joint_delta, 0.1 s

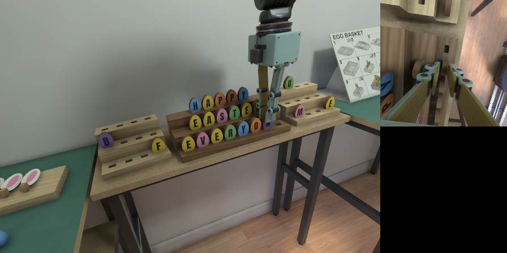R joints 11 49 95 0 36 79, 848 -166 875, 0 0 -100, -100 0 0, 21. Torso joints 143. Base. Camera 370 234 1144, 86 -24 -44, -32 -94 -11

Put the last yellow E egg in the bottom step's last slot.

R500496500500504500500 B500500500
